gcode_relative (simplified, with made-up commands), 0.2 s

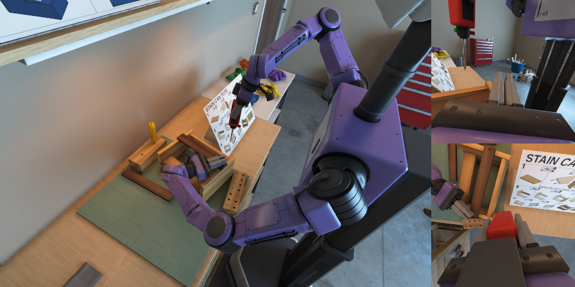R 444 -87 333, 25 7 -97, 27 -96 0, 46. L 414 51 186, -64 -76 6, -77 64 -5, 6. Base. Camera 218 633 874, 27 -66 -70, -89 -45 9

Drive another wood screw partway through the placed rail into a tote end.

T1 G91 G1 X0.0 Y0.0 Z0.0 A0.0 B0.0 C0.0 S36.2
T2 G91 G1 X-0.5 Y-0.6 Z-3.1 A0.0 B0.0 C0.0 S0.0
